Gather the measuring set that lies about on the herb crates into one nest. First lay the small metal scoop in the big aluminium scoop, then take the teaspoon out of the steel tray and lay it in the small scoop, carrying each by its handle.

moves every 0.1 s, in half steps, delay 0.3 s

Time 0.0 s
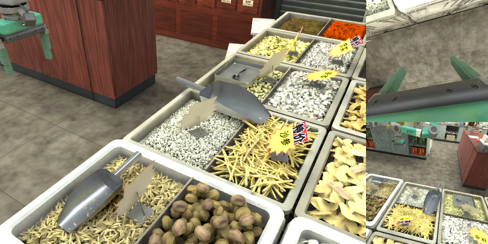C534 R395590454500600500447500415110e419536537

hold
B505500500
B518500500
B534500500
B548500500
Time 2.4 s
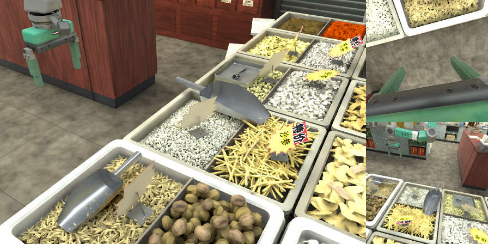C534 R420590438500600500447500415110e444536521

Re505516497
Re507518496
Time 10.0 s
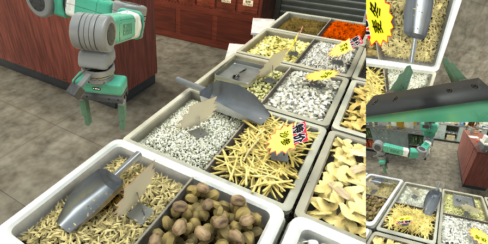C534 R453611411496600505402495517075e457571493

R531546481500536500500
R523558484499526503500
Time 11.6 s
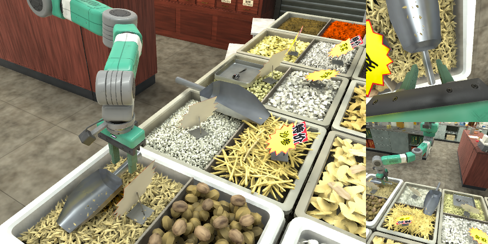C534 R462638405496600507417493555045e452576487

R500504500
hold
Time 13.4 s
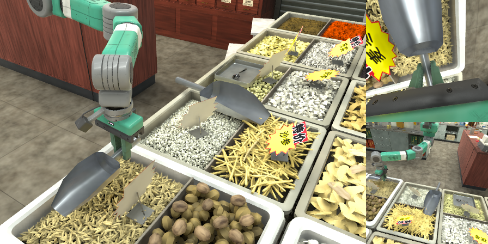C534 R462628405496600507417493555019e453571487

hold
R503482505
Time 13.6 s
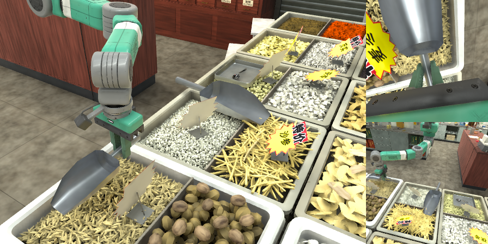C534 R462627405496600507417493555019e453570487

R509458511500498500500
R518430522499492498500e519460523
R522412528498484497500e523450533
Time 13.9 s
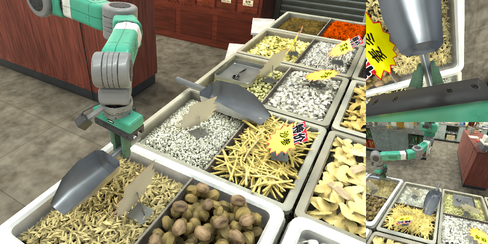C534 R462627405496600507417493555019e452570487

R532406544498474497500e529448543
R540412557497468495500e534458554
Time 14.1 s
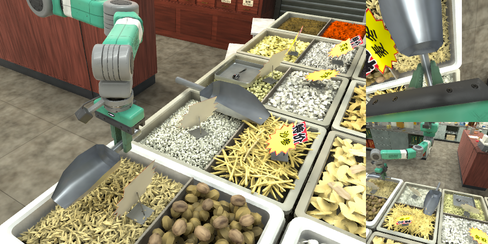C534 R463622407497600507416493554019e453569488

R552430572497464495500e538466573
R559454583499462494500e539480582
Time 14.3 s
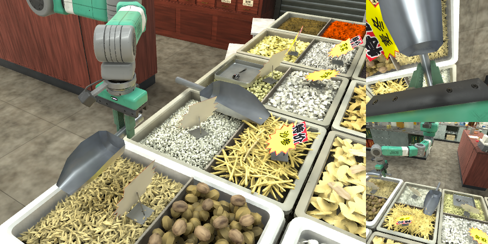C534 R465612410498600506413495548019e456564491

R564476592499460494500e539490589
R568490594497460492500e535496591
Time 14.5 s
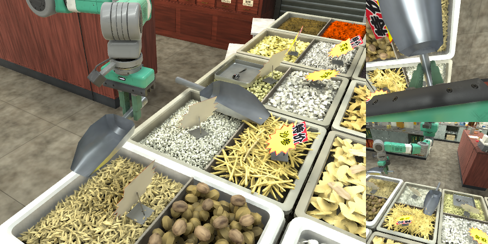C534 R470604416500600504407498538019e459559497

R569500596497460492500e530500597
R568500594499462494500e522498592
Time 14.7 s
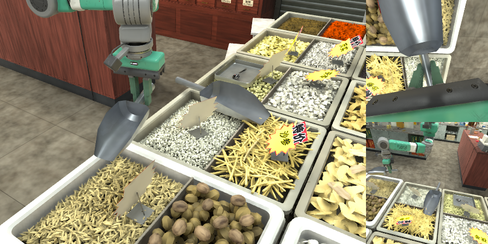C534 R476600425501600504403500525019e463557505

R568500594499462494500
R569500596497460492500
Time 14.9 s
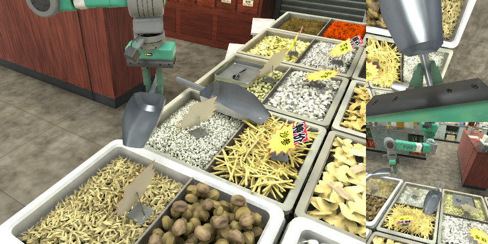C534 R483599434504600503401503511019e467556515

R566500595497460492500
R567500597497462492500e504498582
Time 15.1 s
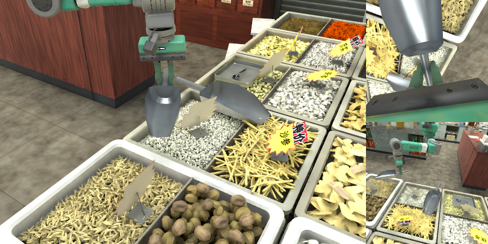C534 R489599444505600503400505497019e469556524

R569500596497462492500e501498577
R569498596497460492500e498498572
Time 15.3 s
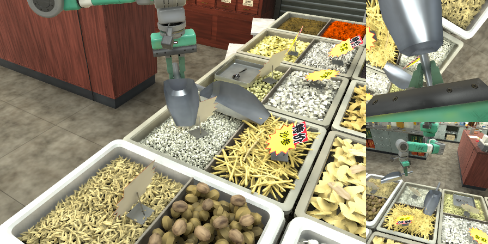C534 R496599454508600503402508483019e471557532

R566500595496460493500e496500569
R566504595497462492500e492500566
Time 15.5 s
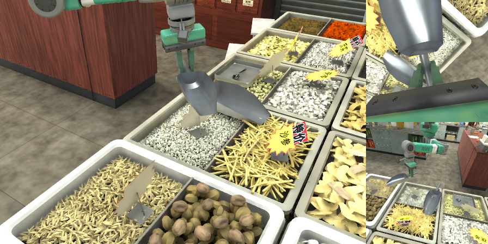C534 R503600463510599503405511470019e471557541

R565516594497462492500e492506559
R565532589497462492500
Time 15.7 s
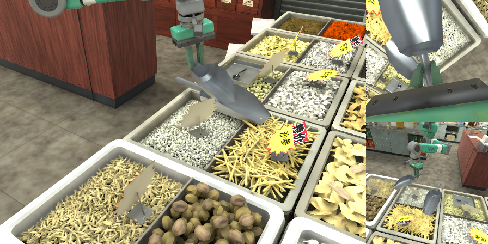C534 R510599473512599504411512457019e471557548

R557554577497466492500
R551574567499470494500
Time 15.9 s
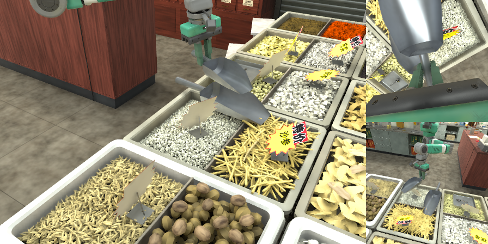C534 R517600483514599504418514445019e470557555

R541590550499478494500
R532596537498486497500e494548520
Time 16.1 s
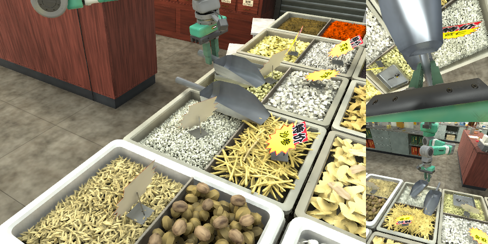C534 R523604492516599505426515435019e470559560

R522590524e496540512
R515574517
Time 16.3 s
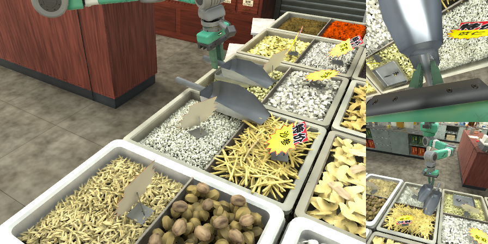C534 R528612498517598507433516427019e469563564

R510550508
R505528504
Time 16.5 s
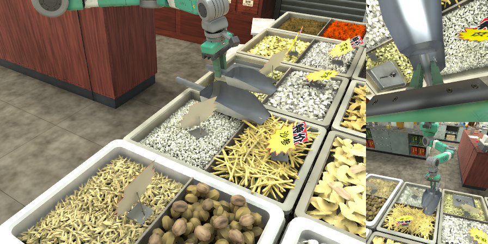C534 R531622501517598507436516425019e469568566

R503512501
hold
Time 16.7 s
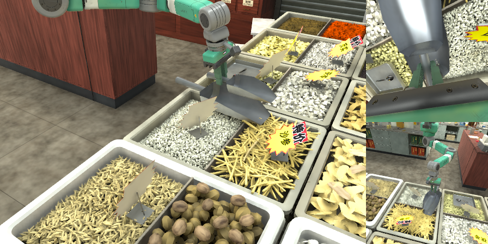C534 R532629503517598507436516425019e468572567

hold
hold
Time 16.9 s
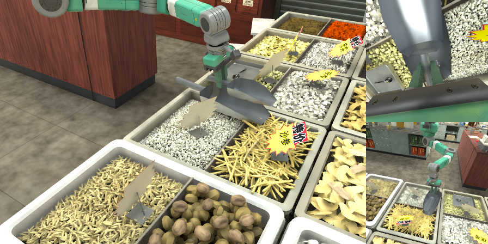C534 R533631503517598507436516425019e468573567

R503520501502500499500
R506542501
R507560500
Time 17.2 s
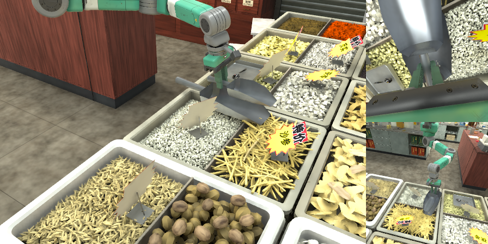C534 R533631503518598507436516425019e468574567

R507560500
R507550500e501520490
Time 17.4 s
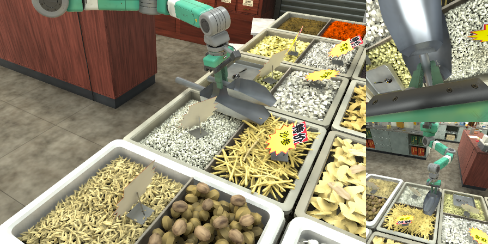C534 R533632503518598507436517425019e468574566

R506534501
R506524501
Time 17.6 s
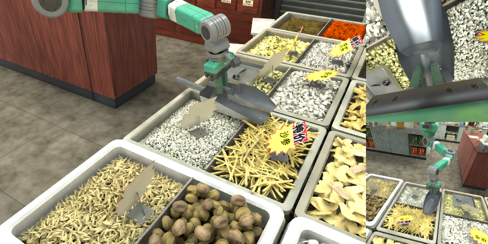C534 R534638503518598508436517425019e468577566

R504520500
R503512501
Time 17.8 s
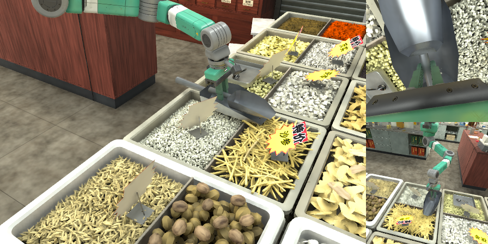C534 R534644503518598508436517425019e468580565

R502504499
hold
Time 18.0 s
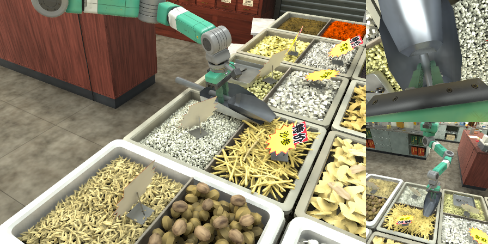C534 R535647504518598508436517425019e468581564

hold
R500500500502500499518
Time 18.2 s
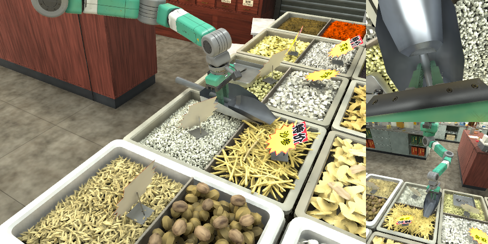C534 R535648503518598508436517425019e468582564

hold
hold
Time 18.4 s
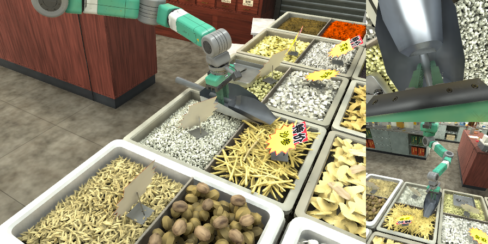C534 R535648503518598508436517425019e468582564

hold
R497488499
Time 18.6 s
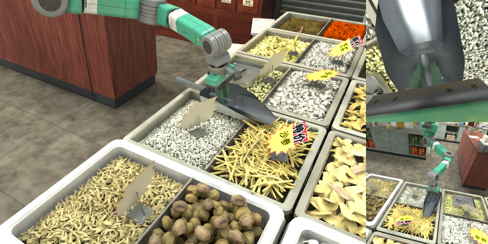C534 R535648503518598508436518425019e468582564

R494468499
R489438497
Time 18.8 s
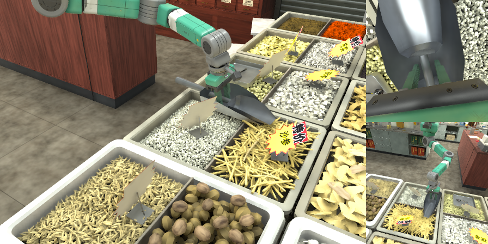C534 R535648503518598508436518425037e468582564

R485412498e502456515
R486400504500500500504e502446518
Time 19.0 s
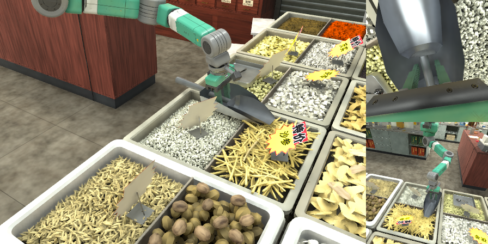C534 R535648503518598508436518425037e468582564

R492400517e499442522
R504420540498492501500
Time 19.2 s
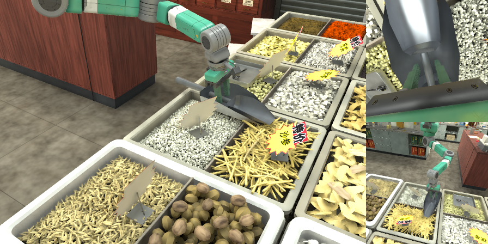C534 R534642503518598508436518425037e468579565

R515448562497482499500
R523476571496472498500
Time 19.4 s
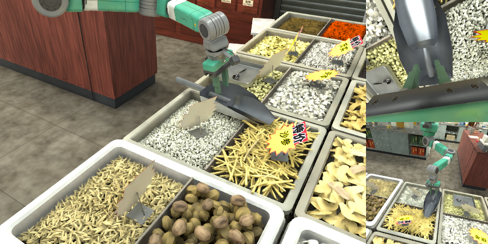C534 R532632503519598508436518425041e468574567

R523494563496464498500
R522502555495460496500
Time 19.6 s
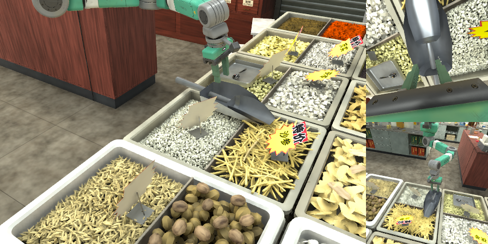C534 R532623507519598508438518424041e467569570

R522506550497460495500
R520506551497460495500e493502516
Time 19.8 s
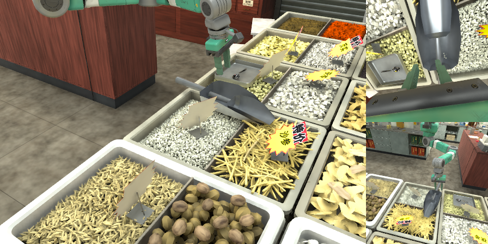C534 R535620514519598508445517418041e466568573

R522506550496460493500e493502516
R522506550494460494500e493502516
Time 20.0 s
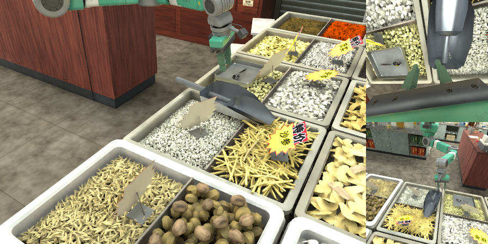C534 R537620519518598509457516411041e465569575

R520506551494460494500
R519504549495460496500
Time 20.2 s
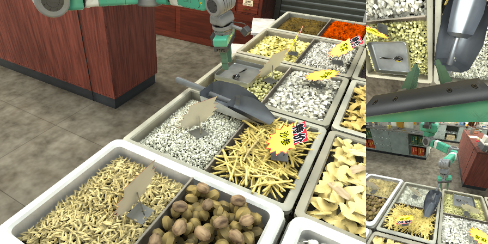C534 R539621524519598511470516406041e465570577

R522506550497458495500
R522506550497458495500
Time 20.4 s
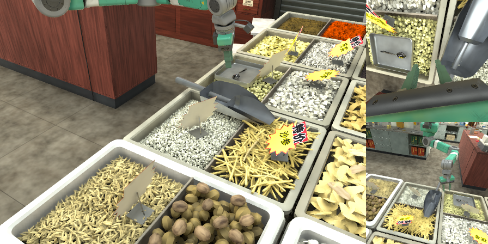C534 R541622530519597512484515402041e464570579

R520506551496460493500
R519506549494460494500
